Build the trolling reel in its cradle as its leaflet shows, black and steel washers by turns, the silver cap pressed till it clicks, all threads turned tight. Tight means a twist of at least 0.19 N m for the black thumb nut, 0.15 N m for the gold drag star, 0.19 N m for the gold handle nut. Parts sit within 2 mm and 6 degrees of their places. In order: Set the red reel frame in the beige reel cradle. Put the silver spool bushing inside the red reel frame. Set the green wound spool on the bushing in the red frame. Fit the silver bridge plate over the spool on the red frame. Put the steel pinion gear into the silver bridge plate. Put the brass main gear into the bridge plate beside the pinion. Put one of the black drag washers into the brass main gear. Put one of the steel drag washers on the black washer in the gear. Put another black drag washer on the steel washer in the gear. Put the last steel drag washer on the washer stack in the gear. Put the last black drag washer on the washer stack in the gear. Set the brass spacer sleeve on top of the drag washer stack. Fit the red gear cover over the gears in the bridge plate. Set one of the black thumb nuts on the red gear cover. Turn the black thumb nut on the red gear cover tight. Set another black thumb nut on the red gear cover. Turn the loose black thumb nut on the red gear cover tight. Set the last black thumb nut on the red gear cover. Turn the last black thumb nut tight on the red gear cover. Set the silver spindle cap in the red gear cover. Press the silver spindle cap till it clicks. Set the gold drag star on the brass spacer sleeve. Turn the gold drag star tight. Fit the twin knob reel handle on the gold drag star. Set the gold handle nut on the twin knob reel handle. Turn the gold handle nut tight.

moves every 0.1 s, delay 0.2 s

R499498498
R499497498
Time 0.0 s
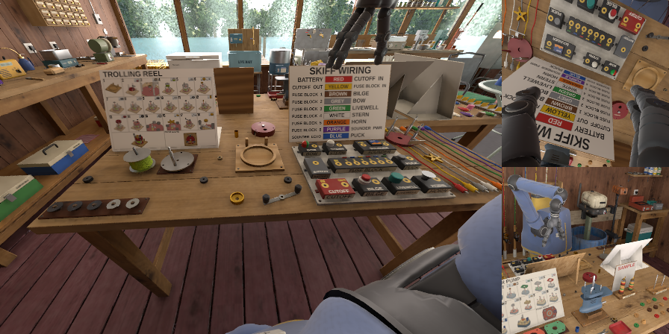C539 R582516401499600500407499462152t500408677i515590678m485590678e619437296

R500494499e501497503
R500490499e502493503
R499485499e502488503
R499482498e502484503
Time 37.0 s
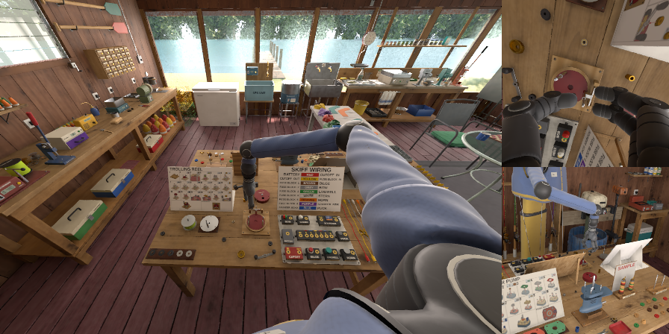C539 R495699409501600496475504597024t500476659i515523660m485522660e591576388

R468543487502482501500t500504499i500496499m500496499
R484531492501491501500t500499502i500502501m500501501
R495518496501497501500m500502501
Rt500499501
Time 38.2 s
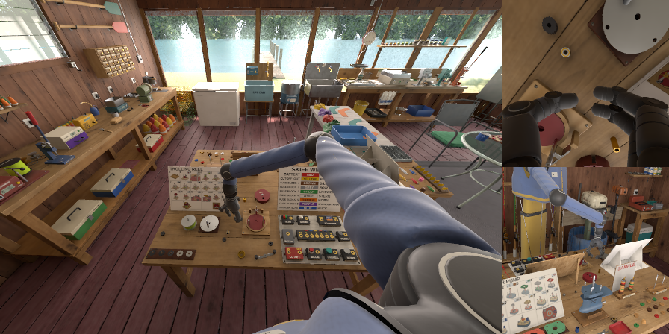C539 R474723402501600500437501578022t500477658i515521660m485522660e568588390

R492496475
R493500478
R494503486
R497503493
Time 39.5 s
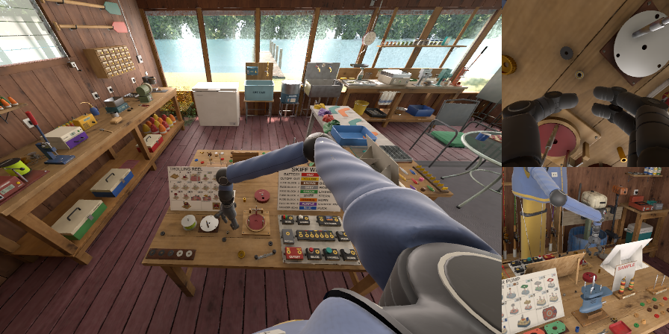C539 R469721389500600500437500578022t500477658i515521660m485522660e567589389

hold
hold
R500498499
hold
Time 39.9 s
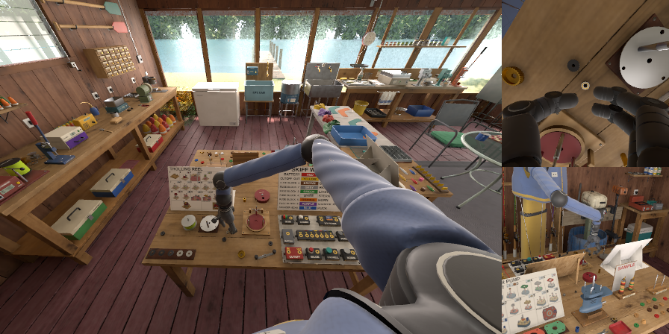C539 R468722384500600500437500578022t500477658i515521660m485522660e565591389

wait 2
R500506498
R500514498
R500520498
R500521499e495511497
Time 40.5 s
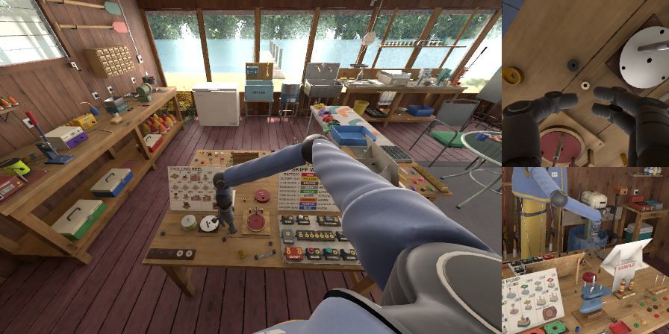C539 R468723384500600500437500578022t500477658i515521660m485522660e565591389

R500517499
R499511499501500500500t500505500i500496500m500496500
R500506498t500506500i500495500m500495500
R500502498i500495500m500495500
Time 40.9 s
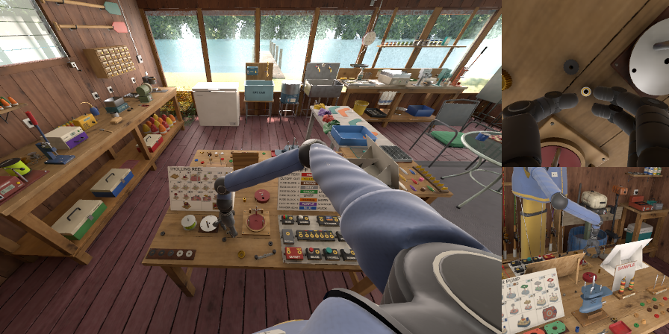C539 R468731384500600500437500578022t500477658i515521660m485522660e563596388

Rt500503500i500495500m500495500
Rt500502500i500495500m500495500
Rt500503500i500495500m500495500
R499499499t500498500i500500499m500495500
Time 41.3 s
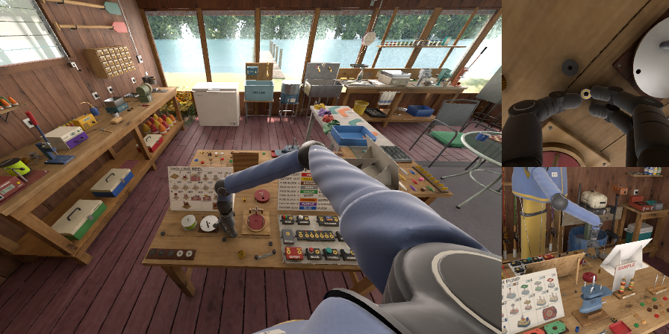C539 R468733384500600500437500578010t500483658i515516660m485516660e563597388

Ri500500499m500495500
Rt500500499i500499499m500498500
Rt500503499i500497499m500500499
Rt500504499m500500499
